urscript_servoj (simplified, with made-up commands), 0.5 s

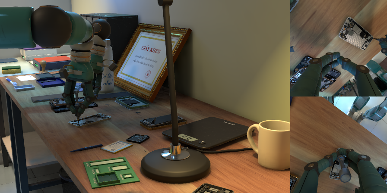R joints 106 55 -77 97 95 -85 -60, 504 -115 61, -10 2 -99, -57 82 8, 3, tips 0 -10 144, 12 8 146, -12 12 145. L joints 108 27 -70 47 -81 95 -95, 581 20 57, -28 -12 -95, -70 -65 29, 0, tips 0 4 145, 12 -4 146, -12 -5 146. Torso joints 382. Base. Camera 172 -1256 391, 43 87 -25, 90 -45 -2
right: servoj([1.8452, 0.9564, -1.3475, 1.6862, 1.6645, -1.4775, -1.0495])
right: rq_move(249)
right: set_thumb([0.000, -0.010, 0.144])
right: set_index([0.012, 0.008, 0.146])
right: set_middle([-0.012, 0.012, 0.145])
left: servoj([1.8821, 0.4687, -1.2216, 0.8161, -1.4067, 1.6566, -1.6534])
left: rq_move(255)
left: set_thumb([0.000, 0.004, 0.145])
left: set_index([0.012, -0.004, 0.146])
left: set_middle([-0.012, -0.005, 0.146])
set_torso([0.382])
set_base([0.000, 0.000, 0.0000])

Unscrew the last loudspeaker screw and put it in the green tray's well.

right: servoj([1.8610, 0.9629, -1.3480, 1.6900, 1.6800, -1.4849, -1.0355])
right: rq_move(255)
right: set_thumb([0.000, 0.003, 0.138])
right: set_index([0.012, 0.003, 0.144])
right: set_middle([-0.012, -0.005, 0.138])
left: set_thumb([0.000, 0.003, 0.144])
left: set_index([0.012, -0.003, 0.146])
left: set_middle([-0.012, -0.004, 0.145])
